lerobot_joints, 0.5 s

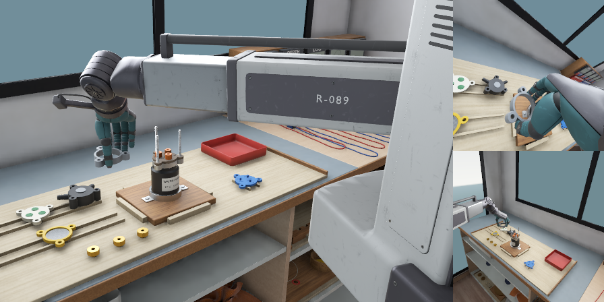R joints -49 87 133 -35 -71 69, 561 454 173, 1 -1 -100, 98 -21 1, 52, tips 15 13 122, 22 82 123, 4 78 123, -12 73 120, -28 75 108. Torso joints 710. Base. Camera -399 533 572, 87 -31 -38, -32 -95 3
{"j1.pos": -49.3, "j2.pos": 86.5, "j3.pos": 133.2, "j4.pos": -35.0, "j5.pos": -70.7, "j6.pos": 68.6, "grip.pos": 56, "thumb_x.pos": 15.2, "thumb_y.pos": 13.2, "thumb_z.pos": 122.5, "index_x.pos": 21.5, "index_y.pos": 81.6, "index_z.pos": 122.9, "middle_x.pos": 3.9, "middle_y.pos": 78.2, "middle_z.pos": 123.0, "ring_x.pos": -12.2, "ring_y.pos": 73.4, "ring_z.pos": 119.5, "little_x.pos": -27.8, "little_y.pos": 74.8, "little_z.pos": 107.6, "t1.pos": 709.7, "forward.pos": 0.0, "left.pos": 0.0, "turn_left.pos": 0.0}

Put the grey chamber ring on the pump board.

{"j1.pos": -51.4, "j2.pos": 76.5, "j3.pos": 160.8, "j4.pos": -37.6, "j5.pos": -63.7, "j6.pos": 76.8, "grip.pos": 40, "thumb_x.pos": 16.2, "thumb_y.pos": 29.5, "thumb_z.pos": 119.1, "index_x.pos": 21.1, "index_y.pos": 69.6, "index_z.pos": 122.2, "middle_x.pos": 4.1, "middle_y.pos": 70.3, "middle_z.pos": 121.6, "ring_x.pos": -12.2, "ring_y.pos": 73.8, "ring_z.pos": 119.5, "little_x.pos": -27.8, "little_y.pos": 75.5, "little_z.pos": 107.5, "t1.pos": 709.7, "forward.pos": 0.0, "left.pos": -0.2, "turn_left.pos": 0.0}
